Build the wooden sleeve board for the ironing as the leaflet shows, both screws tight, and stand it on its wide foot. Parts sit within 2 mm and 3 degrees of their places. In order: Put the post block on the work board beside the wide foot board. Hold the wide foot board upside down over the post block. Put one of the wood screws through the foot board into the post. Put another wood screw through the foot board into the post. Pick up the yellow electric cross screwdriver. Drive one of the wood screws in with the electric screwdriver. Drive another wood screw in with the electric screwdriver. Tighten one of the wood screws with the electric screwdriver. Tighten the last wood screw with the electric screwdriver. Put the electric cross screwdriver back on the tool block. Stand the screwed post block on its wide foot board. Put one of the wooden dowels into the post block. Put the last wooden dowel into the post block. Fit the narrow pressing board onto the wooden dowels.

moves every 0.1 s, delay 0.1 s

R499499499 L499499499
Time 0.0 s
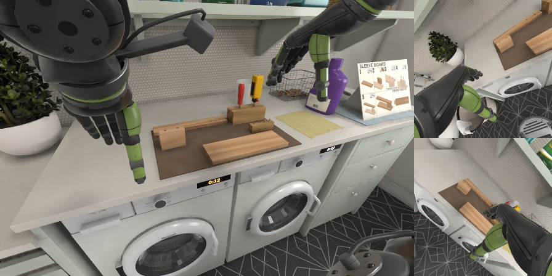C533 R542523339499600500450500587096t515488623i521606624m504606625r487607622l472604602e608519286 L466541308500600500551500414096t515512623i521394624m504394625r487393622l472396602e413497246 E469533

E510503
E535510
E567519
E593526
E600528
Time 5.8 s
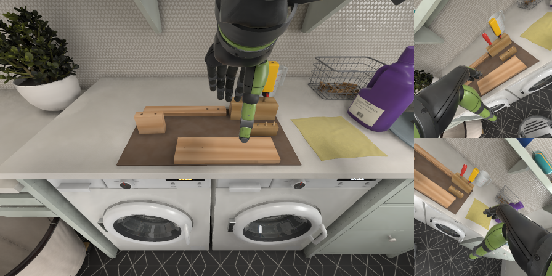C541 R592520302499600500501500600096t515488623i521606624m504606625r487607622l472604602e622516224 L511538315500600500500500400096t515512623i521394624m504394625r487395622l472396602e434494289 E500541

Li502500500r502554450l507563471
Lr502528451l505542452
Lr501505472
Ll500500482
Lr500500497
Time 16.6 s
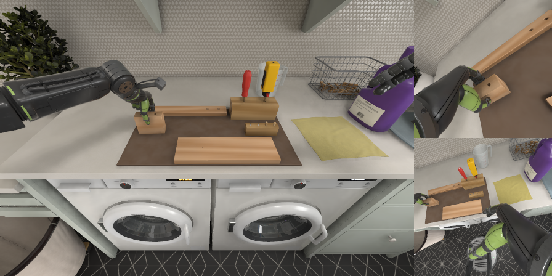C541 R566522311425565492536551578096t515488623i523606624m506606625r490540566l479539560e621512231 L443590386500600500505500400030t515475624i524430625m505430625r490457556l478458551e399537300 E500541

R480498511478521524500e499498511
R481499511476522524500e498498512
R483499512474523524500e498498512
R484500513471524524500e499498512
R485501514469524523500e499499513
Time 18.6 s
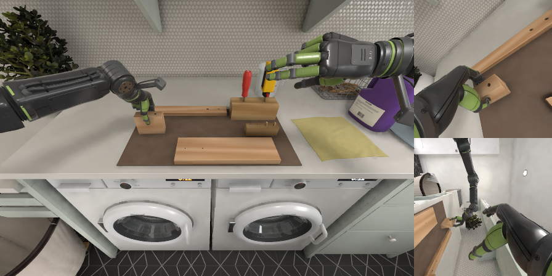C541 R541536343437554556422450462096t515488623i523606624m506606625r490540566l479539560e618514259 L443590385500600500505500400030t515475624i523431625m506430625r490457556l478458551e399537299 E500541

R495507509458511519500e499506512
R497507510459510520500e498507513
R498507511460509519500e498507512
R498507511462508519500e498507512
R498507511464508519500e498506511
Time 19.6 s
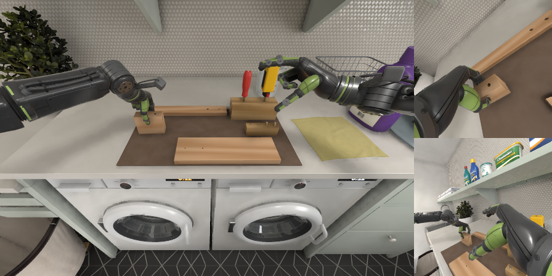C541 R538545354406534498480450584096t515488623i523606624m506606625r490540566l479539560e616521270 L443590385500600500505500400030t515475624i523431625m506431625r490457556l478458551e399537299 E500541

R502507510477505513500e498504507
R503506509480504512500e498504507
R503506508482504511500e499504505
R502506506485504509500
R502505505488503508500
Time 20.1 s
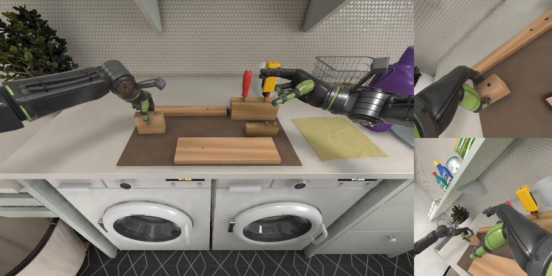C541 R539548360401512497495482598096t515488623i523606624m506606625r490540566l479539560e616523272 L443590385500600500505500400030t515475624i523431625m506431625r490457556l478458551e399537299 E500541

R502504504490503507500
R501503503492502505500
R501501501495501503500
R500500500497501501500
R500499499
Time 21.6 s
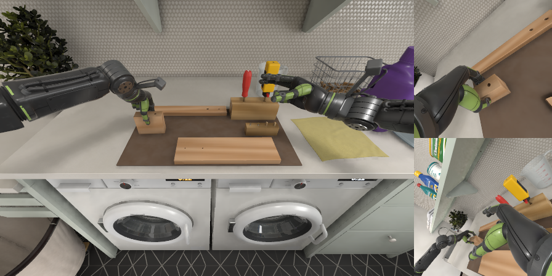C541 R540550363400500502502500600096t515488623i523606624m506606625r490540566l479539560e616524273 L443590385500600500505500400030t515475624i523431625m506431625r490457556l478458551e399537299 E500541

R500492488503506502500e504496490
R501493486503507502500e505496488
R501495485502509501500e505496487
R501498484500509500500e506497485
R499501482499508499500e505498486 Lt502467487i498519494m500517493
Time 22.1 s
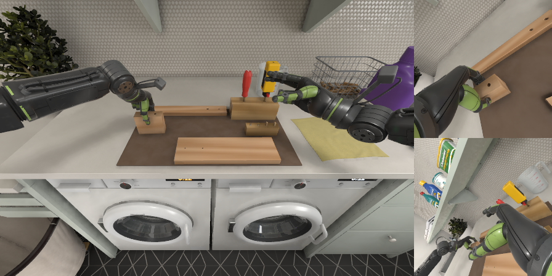C541 R541547357401496514515495599096t515488623i523606624m506606625r490540566l479539560e619522266 L443590385500600500505500400030t515475624i523431625m506431625r490457556l478458551e399537299 E500541

R498504482498506499500e505499488
R497505483497505499500
R497505485497504499500
R496504488498502498500e502500494
R497501493e501502498
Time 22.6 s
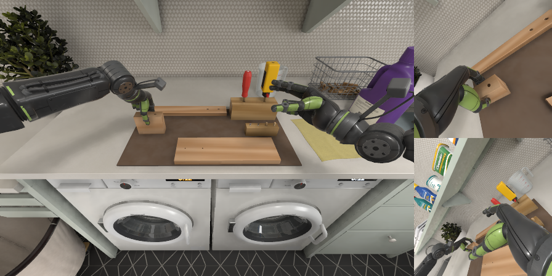C541 R541549349403499526526499597096t515488623i523606624m506606625r490540566l479539560e622522258 L443591385500600500505500400030t514475624i523431625m507430625r490457556l478458551e399537299 E500541

R499500497e500502501
R499499498500500500500
hold
hold
hold
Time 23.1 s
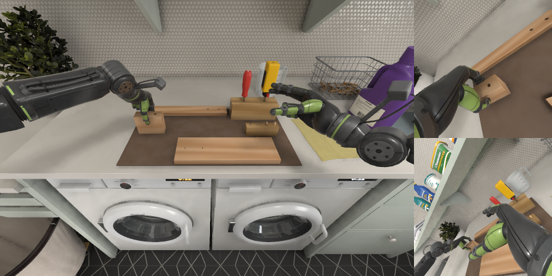C541 R540550348404500527527500596096t515488623i523606624m506606625r490540566l479539560e622522257 L443590385500600500505500400030t514475624i523431625m507430625r490457556l478458551e399537299 E500541

hold
R500498498
R500497497 Lt504466487
hold
hold
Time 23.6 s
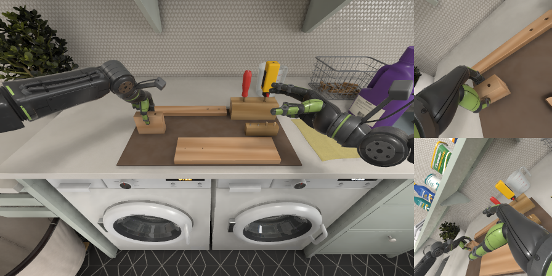C541 R540550347404500527527500596096t515488623i523606624m506606625r490540566l479539560e623522257 L443590385500600500505500400030t514475624i523431625m507430625r490457556l478458551e399537299 E500541

R499499499
hold
R500499499
R502498499500501500500
R506496499501502500500
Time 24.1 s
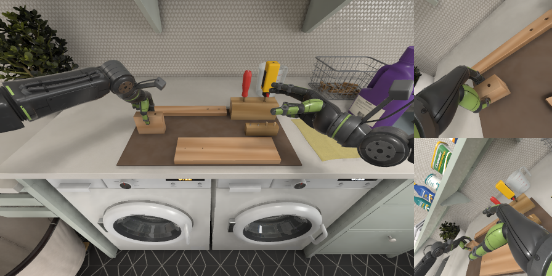C541 R540550348404500527527500596096t515488623i523606624m506606625r490540566l479539560e623522257 L443590385500600500505500400030t514475624i523431625m507430625r490457556l478458551e399537299 E500541

R509495500502503501500
R513493501502504501500
R517492501502504501500e504503491
R521491501503505501500e505504488 Lt505466487i499518495
R524491500504507501500e505506487
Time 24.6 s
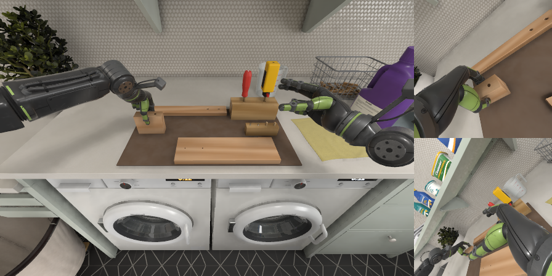C541 R547547349405498532532498595096t515488623i523606624m506606625r490540566l479539560e624524253 L443590385500600500505500400030t514475624i523431625m507430625r490457556l478458551e399537299 E500541

R526490500504507502500e506509486
R527490500504507503500e507511485
R529491500504508504500e507513485
R529491499505508504500
R528491498505508504500
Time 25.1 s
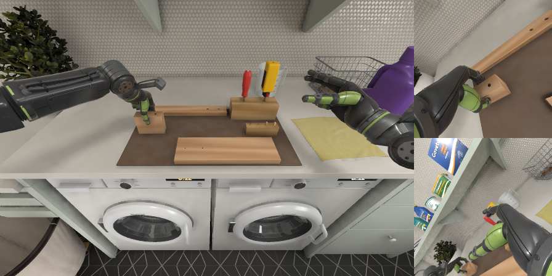C541 R563542350412490546547492588096t515488623i523606624m506606625r490540566l479539560e629531243 L443590385500600500505500400030t515476624i524431625m507430625r490457556l478458551e399537299 E500541

R526493498504507505500e506521488
R524495498504507506500e506527490
R521497499504506507500e505529493
R516498500505505507500e504530497
R510499501504503507500e504532500
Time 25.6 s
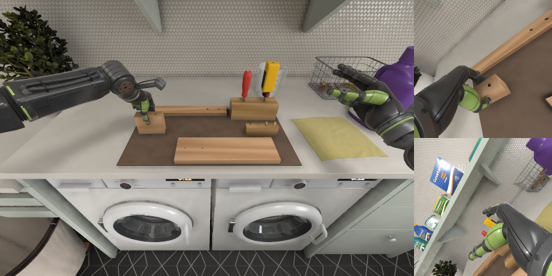C541 R577538351420477555558491581096t515488623i523606624m506606625r490540566l479539560e631544238 L443590385500600500505500400030t515476624i524431625m507430625r490457556l478458551e399537299 E500541

R504499503504502507500
R498499505504501507500
R492500507503499506500e498530515
R484497508504497506500e496526520
R477494509504496505500e494523525 Lt506466487
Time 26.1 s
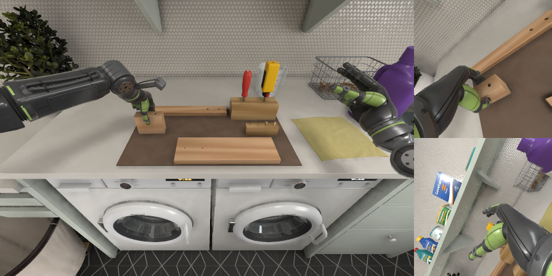C541 R579539354425464555561493579096t515488623i523606624m506606625r490540566l479539560e631558241 L443590385500600500505500400030t515476624i524431625m507430625r490457556l478458551e399537299 E500541

R471494509503495503500e493520526
R466492509504494502500e491513531
R462489508504494501500e490510532
R458488507504493499500e489505533
R452494509501491499500e486503536
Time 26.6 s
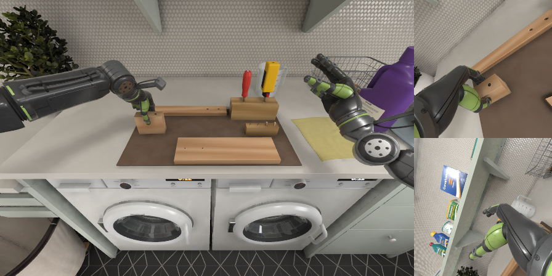C541 R563535359422456545554490584096t515488623i523606624m506606625r490540566l479539560e627567256 L443590385500600500505500400030t516476624i524431625m507431625r490457556l478458551e399537299 E500541

R446504515497488498500e482499541
R439514518493486496500e479496543
R436517516492485494500e476494542
R437517511493486493500e476490538
R441515506494488491500e475485535
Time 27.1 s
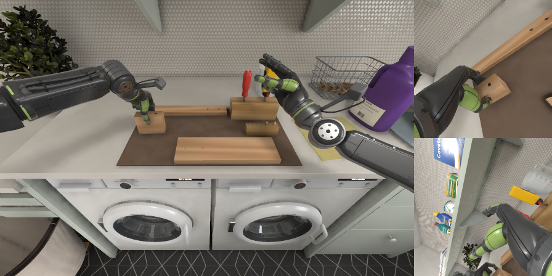C541 R532539367412462528532494595096t515488623i523606624m506606625r490540566l479539560e618566278 L443590385500600500505500400030t517476624i524431625m507431625r490457556l478458551e399537299 E500541

R445515502494489489500e477482530
R451514500496490489500e477478527
R457513499497491489500e477478524 Lt503466487i497519494
R463511499498492489500e480479519
R469510498498494489500e482481516
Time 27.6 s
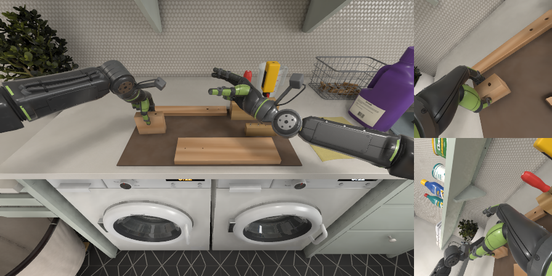C541 R503548368402481511511499599096t515488623i523606624m506606625r490540566l479539560e605556293 L444590385500600500505500400030t517476624i524431625m507431625r490457556l478458551e399537299 E500541

R476508498499496491500e484483512
R481507497499496492500e487485509
R486506498499497493500e489490507
R490504498500498495500e490492506
R494501498e493494504 Lt502466487
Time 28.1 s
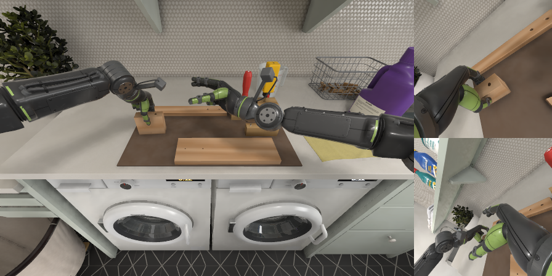C541 R489554368400498501501500600096t515488623i523606624m506606625r490540566l479539560e597546300 L444590385500600500505500400030t517476624i523431625m507431625r490457556l478458551e399537299 E500541

R498499499500500499500e497499502
hold
hold
hold
R500499498
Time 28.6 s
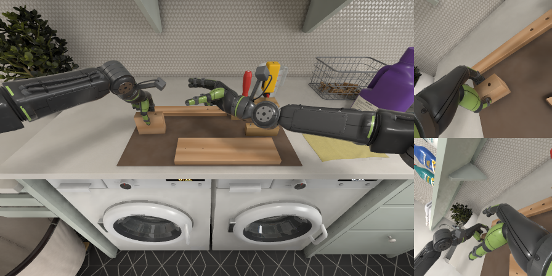C542 R488555368400500501501500600096t515488623i523606624m506606625r490540566l479539560e596546300 L444591385500600500505500400030t516476624i523431625m507431625r490457556l478458551e399537299 E500541

hold
Rt500506501i500490501m500493500 L501498499
Rt500512501i500485501m500488500 L501494499
Rt500513501i501486501m500488500 L501487498
Rt500513500i501489500m500488500 L500478498
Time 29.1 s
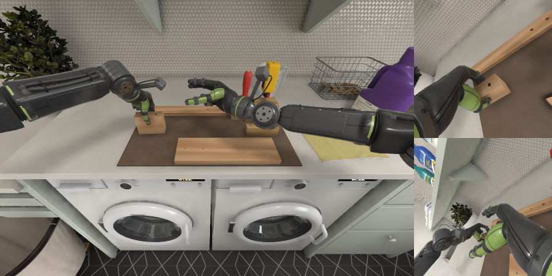C542 R488555368400500501501500600089t515494624i523596626m506600625r490540566l479539560e596546300 L444590385500600499505499400030t516476624i523431625m507431625r490457556l478458551e399537299 E500541

Rt500511500i500496500m500489500 L500472498e504488499
Rt500506500i500496500m500495500 L500467495e503486498
Rt500504500i500498500m500495500 L501467490e500486495
Rt500513500i500493500m500495500r500500499l500500499 L501470480500500499500t501466487
Rt500501500i500500499m500499500r500501500l501500500 L501474472500500497500
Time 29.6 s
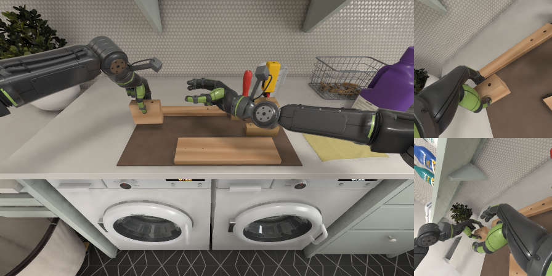C542 R488555368400500501501500600063t515508624i524586626m506587625r490540566l479539560e596545300 L443576383500600500505500400030t516476624i523431625m507431625r490457556l478458551e399530297 E500541

Rt501515499i499493500m500493499r500501498l500500499 L501479472500500493500
Rt500494500i500502500m501501500r500500501l500500501 L501485479500500489500
Rt500495500 L502490488500500485500
Rr500500501 L503493495500501482500
L504494497500501481500
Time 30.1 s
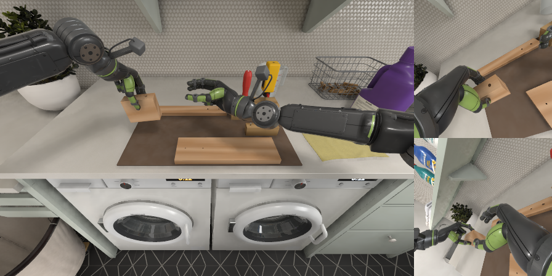C541 R488554368400500501501500600055t515513625i524583625m506583625r490540566l478539560e596545301 L445566372516599500505500400030t514476624i523431625m507431625r490457556l478458551e390530289 E500541

Rl501500499 L504493497500500481500e489511492
L504493496501500481500t504466487i499518494m498517493e489510491
L504494496501501481500
L504494497501501481500
L504494497500500481500
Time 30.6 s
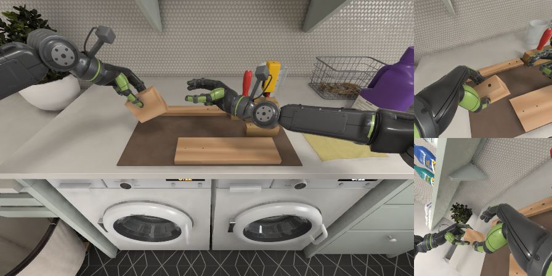C541 R488555368400500501501500600059t515510624i524584625m507584625r490540566l479539559e596545300 L449563371553585501503499400030t514476624i524431625m506431625r490457556l478458551e382538283 E500541

L504495497500500481500
L504495497501501481500
L505495497501501481500
L505495496500500481500
L505495496500500481500t506466487i497517495
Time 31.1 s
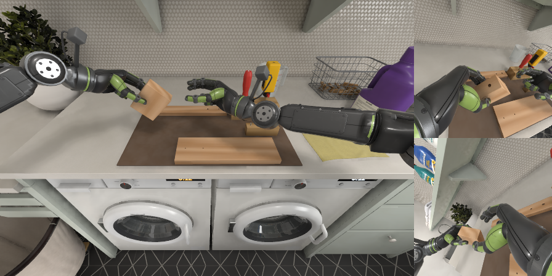C541 R488555368400500501501500600059t515509624i524584625m507584625r490540566l479539559e596545300 L451561370577564500502499400030t514476624i524431625m506431625r490457556l478458551e378545280 E500541

L505495497501501481500
L506496497501501481500e497516496
L506496497500500481500
L507495497500500481500
L507496497501501481500
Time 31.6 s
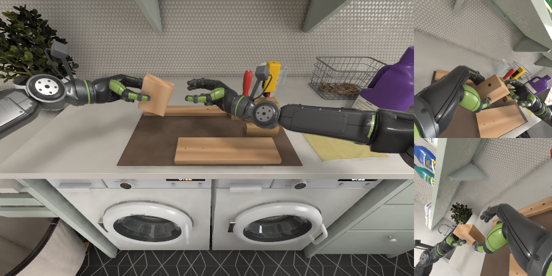C541 R488555368400500501501500600059t515509624i524584625m507584625r490540566l479539559e596545300 L455558369595533500500499400030t515476624i523431625m505431625r490457556l478458551e376554277 E500541

L507497496501501482500
L506497497500500484500e505530500
L504497497500500488500
L502498498500500492500
hold
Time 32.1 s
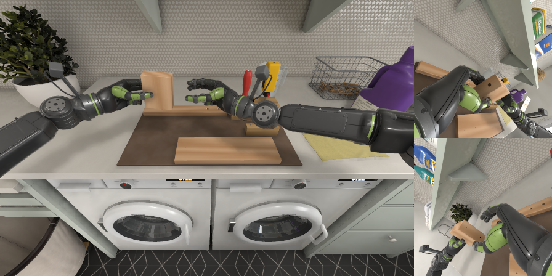C541 R488555368400500501501500600059t515509624i524584625m507584625r490540566l479539559e596545300 L457555368600502500500500400030t515476624i523431625m505431625r490457556l478458551e378569276 E500541

Lt503466487i499518494
hold
hold
hold
hold
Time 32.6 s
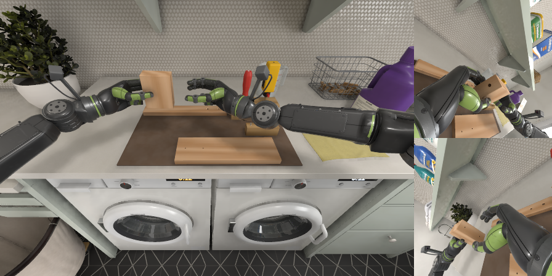C541 R488554368400500501501500600059t515509624i524584625m507584625r490540566l479539559e596545300 L458555368600500500500500400030t514476624i524431625m505431625r490457556l478458551e378569276 E500541

R502499498 L503498498
hold
R502499498
hold
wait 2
R497498499
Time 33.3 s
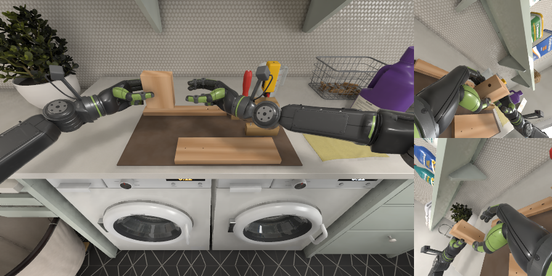C541 R488555368400500501501500600059t515510624i524584625m507584625r490540566l479539559e597546300 L458555368600500500500500400030t514476624i524431625m505431625r490457556l478458551e378569276 E500541

R492498499500500502500
R485499499500499503500
R479499500500499504500
R477499500499499504500
R478498500
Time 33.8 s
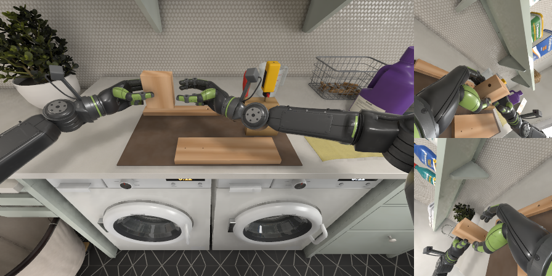C541 R479554369400495499499501600060t515509624i524584625m507584625r490540566l479539559e590548304 L458555368600500500500500400030t514476624i524431625m505431625r490457556l478458551e378569276 E500541

R481498499500500501500
R485497498
R491497498 L502498498
R495498498
hold
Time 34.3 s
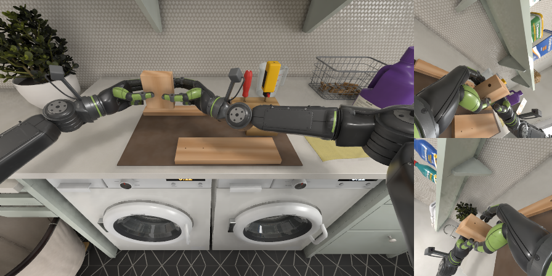C541 R472554369400494499499501600060t515509624i524584625m507584625r490540566l479539559e584546307 L458555368600500500500500400030t514476624i524431625m505431625r490457556l478458551e378569276 E500541

hold
Rt500505500i500495500m500495500
hold
Rt500505500i500495500m500495500
Rt500504500i500495500m500495500 Lt505466487i497518494
Rt500504500i500495500m500495500
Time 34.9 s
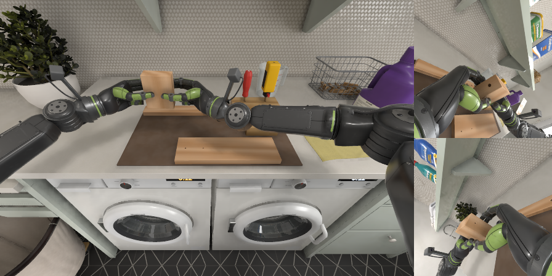C541 R471554369400494499499501600050t515514624i524579625m507579625r490540566l479539559e583546307 L458555368600500500500500400030t514476624i524431625m505431625r490457556l478458551e378569276 E500541

Rt500504500i500495500m500495500
Rt500504500i500495500m500495500
Rt500504500i500495500m500495500
Rt500504500i500495500m500495500
Rt500504500i500495500m500495500
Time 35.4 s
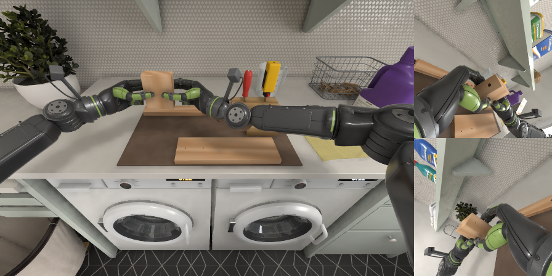C541 R471554369400494499499501600037t515519624i524572625m507572625r490540566l479539559e583546307 L458555368600500500500500400030t515476624i522431625m505431625r490457556l478458551e378569276 E500541

Rt500505500i500499500m500495500
Rt500507499i500496499m499497499
Rt501521495i499490497m499491496r500500497l500500498
Rt503532489i498484495m499485493
Rt503535487i498483495m499484493r500500497l501500497
Rt503535487i498481494m499482493r500500497
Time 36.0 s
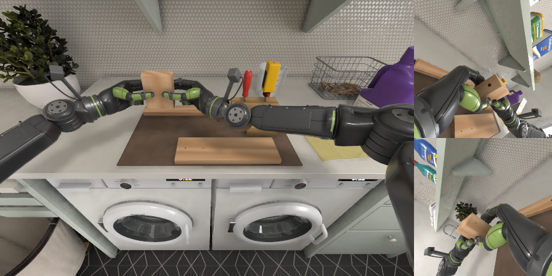C541 R471554369400494499499501600030t515524624i524569625m506568625r490540563l479539557e583546307 L458555368600500500500500400030t515476624i522431625m505431625r490457556l478458551e378569276 E500541

Rl501501497
Rr500500497
Rr500500497l500500498
Rl500500498 Lt503474492i499514496m501512496
Rr500501497l500500498 Lt501491498i500505499m500504499
Lt500501500i500499500m500499500
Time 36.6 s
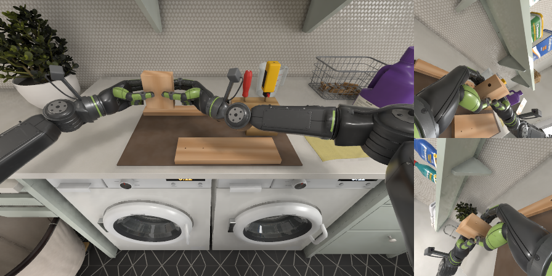C541 R471554369400494499499501600030t515524624i524568625m506568625r490540559l479540553e583546307 L458555368600500500500500400030t515476624i523431625m506431625r490457556l478458551e378569276 E500541

Lt500503500i500497500m499497500
Rr500501499l500501499 Lt500504500i500495500m500495500
Lt501516500i500484500m500484500r500502503l500502504
Lt501514500i501487500m501487500l500501503
Rt505535487m500482493r499501499l500501499 Lt500509500i501492500m501492500r500502507l501502506
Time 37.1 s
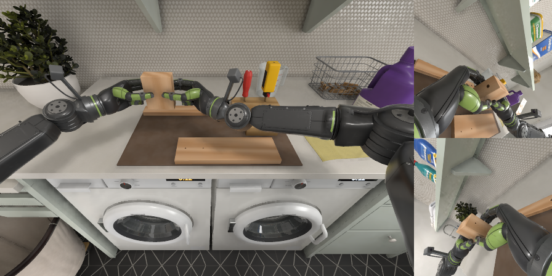C541 R471554369400494499499501600030t514523624i524568625m506568625r490541557l479541552e583546307 L458555368600500500500500400044t515483624i523424626m505424625r490457556l478459552e378569276 E500541

Lt500501500r500500504l501500503
Lr500501503l500500503
Lr500500502l500500502
Lr500500502
Lr500500502
Lr500500502l500500501
hold
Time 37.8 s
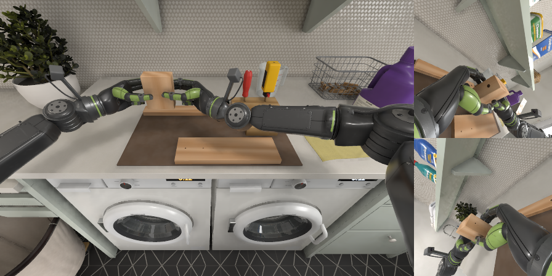C541 R471554369400494499499501600030t514523624i525568625m507568625r490542556l478542551e583546307 L458555368600500500500500400060t515491625i524416626m506416625r490459565l478460559e378569276 E500541

L500499498
L496499498
L490498499l501501501e501507498
Rt506535487r500501499 L479498499e501512496
L472499499e500512494
L470499498502500500500e500511494
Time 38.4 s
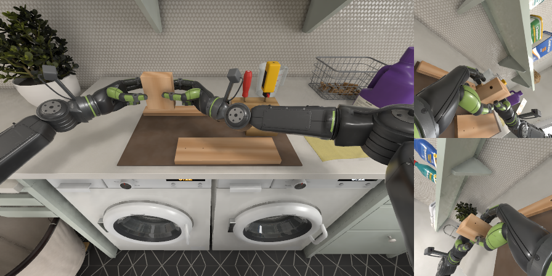C541 R471554369400494499499501600030t515523624i525568625m507568625r490542556l478542551e583546307 L453555368600500500500500400060t515491625i524416626m506416625r490459566l479461560e378572275 E500541

L473498498505500501500e501511495
R505499499501499498500 L483498498509499503500e502510498
R510501501501497495500 L493496497513498505500e503510500
R517502503501496490500 L499495496516498506500e507515501
R522505504502495486500 L500495496517498506500e509518502
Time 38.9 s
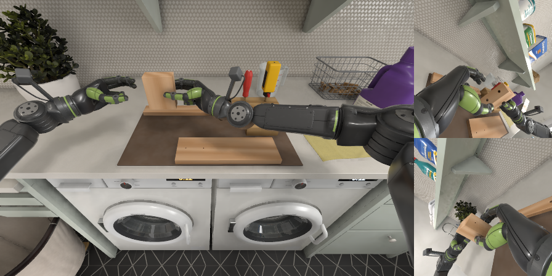C541 R473554369400498497497500600030t515523624i525568625m507568625r490543556l478542551e585546307 L441554368600504501501512401060t515491625i524416626m506416625r490459566l479461560e378577271 E500541

R524504505503494484500 L501495496517497506500
R525508505502493482500 L501496496518497506500
R525505505502493482500 L500495496518498506500
R523506505502494483500 L500496496517498506500
R519504504501498484500 L501495496517497507500
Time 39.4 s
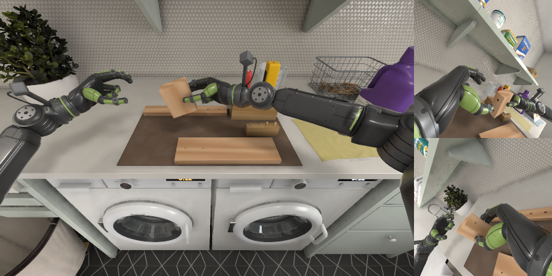C541 R487560372406532485484500599030t516523624i525568625m507568625r490543556l478542551e592548303 L440553366598515510501547412060t515491625i524416626m506416625r490459566l479461560e382586272 E500541

R514502503499502484500 L501495495518497506500
R510500503498506483500 L500495495518498506500
R507500503498508483500 L501497495517498506500e509509505
R506500503498509484500 L501496496517497506500
R506501503498510484500 L501496496518497506500
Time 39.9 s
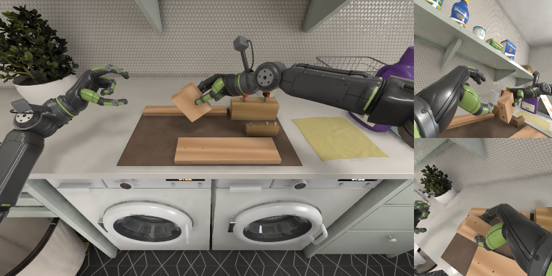C541 R493563375418556489491506599030t516523625i525568625m507568625r490543556l478542551e589533302 L440551365596521519498571430060t515491625i524416626m506416625r490459566l479461560e385591272 E500541

R506500503498510484500e476464496 L501496496518498507500
R506500504497510484500 L501496496517498507500
R506500504497510484500 L501495495517498506500
R506500504498510484500 L502496495518498506500
R505500503498509484500 L502496496518497506500
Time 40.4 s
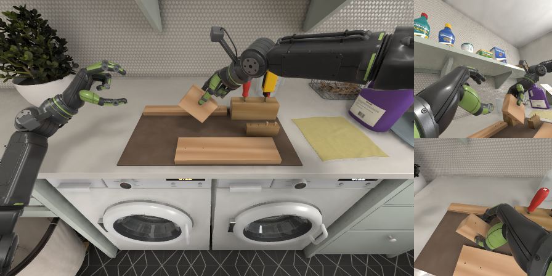C541 R496565378437578498512512599030t516523625i525568625m507568625r490543556l478542551e578515300 L440550364592524531491590457060t515491625i524416626m506416625r490459566l479461560e391596275 E500541

R505500503498509484500 L501496496517497506500
R505501503497510484500e473499506 L501496495517498507500e507501506
R504501503497510484500e475508510 L501496495518498507500e507500506
R504502504497509484500e474512511 L502496496518498506500
R504502504498509484500e469510509 L502497496517498506500
